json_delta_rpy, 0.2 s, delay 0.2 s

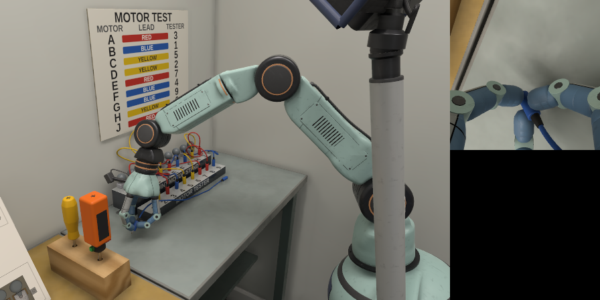R 506 291 42, 1 34 -94, -2 -94 -34, 8, tips 0 -10 141, 12 5 133, -12 6 132. Base. Camera -106 853 587, 48 -79 -37, -85 -53 3

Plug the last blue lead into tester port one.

{"arm": {"position": {"x": -40.8, "y": -16.8, "z": 12.7}, "rotation": {"roll": -2.4, "pitch": -0.3, "yaw": 3.1}, "grip": 0.00}}
